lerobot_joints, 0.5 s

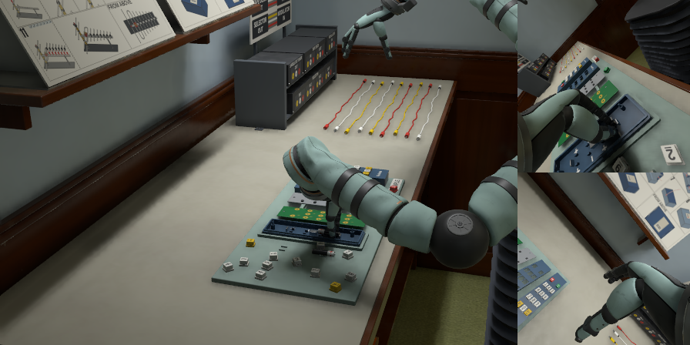R joints 127 71 -81 113 -123 98 -138, 517 -135 1095, 0 0 -100, 100 0 0, 81, tips 13 -10 103, 18 89 104, 3 90 105. L joints 49 53 -19 89 133 -113 -22, 513 247 829, -7 0 -100, 4 100 0, 0, tips 12 -29 105, 13 -48 106, 5 -37 59. Torso joints 162. Base. Camera 284 1442 1429, 28 -89 -37, -96 -30 -2
{"right_j1.pos": 127.3, "right_j2.pos": 70.6, "right_j3.pos": -80.8, "right_j4.pos": 113.1, "right_j5.pos": -123.2, "right_j6.pos": 98.3, "right_j7.pos": -137.9, "right_grip.pos": 100, "right_thumb_x.pos": 12.6, "right_thumb_y.pos": -10.3, "right_thumb_z.pos": 103.3, "right_index_x.pos": 17.8, "right_index_y.pos": 89.0, "right_index_z.pos": 104.3, "right_middle_x.pos": 3.4, "right_middle_y.pos": 89.6, "right_middle_z.pos": 105.3, "left_j1.pos": 49.2, "left_j2.pos": 53.1, "left_j3.pos": -19.3, "left_j4.pos": 89.2, "left_j5.pos": 132.6, "left_j6.pos": -112.9, "left_j7.pos": -22.0, "left_grip.pos": 1, "left_thumb_x.pos": 12.2, "left_thumb_y.pos": -29.3, "left_thumb_z.pos": 104.7, "left_index_x.pos": 13.4, "left_index_y.pos": -48.0, "left_index_z.pos": 105.9, "left_middle_x.pos": 5.4, "left_middle_y.pos": -36.6, "left_middle_z.pos": 58.9, "t1.pos": 161.8, "forward.pos": 0.0, "left.pos": 0.0, "turn_left.pos": 0.0}

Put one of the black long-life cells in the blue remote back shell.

{"right_j1.pos": 127.4, "right_j2.pos": 70.5, "right_j3.pos": -80.8, "right_j4.pos": 113.1, "right_j5.pos": -123.2, "right_j6.pos": 98.3, "right_j7.pos": -138.0, "right_grip.pos": 100, "right_thumb_x.pos": 12.6, "right_thumb_y.pos": -10.3, "right_thumb_z.pos": 103.3, "right_index_x.pos": 17.8, "right_index_y.pos": 89.0, "right_index_z.pos": 104.3, "right_middle_x.pos": 3.4, "right_middle_y.pos": 89.6, "right_middle_z.pos": 105.3, "left_j1.pos": 49.2, "left_j2.pos": 53.0, "left_j3.pos": -19.3, "left_j4.pos": 88.9, "left_j5.pos": 132.6, "left_j6.pos": -113.0, "left_j7.pos": -22.2, "left_grip.pos": 5, "left_thumb_x.pos": 12.0, "left_thumb_y.pos": -26.3, "left_thumb_z.pos": 104.8, "left_index_x.pos": 13.2, "left_index_y.pos": -51.5, "left_index_z.pos": 106.1, "left_middle_x.pos": 5.4, "left_middle_y.pos": -36.6, "left_middle_z.pos": 58.8, "t1.pos": 161.6, "forward.pos": 0.0, "left.pos": -0.2, "turn_left.pos": 0.0}
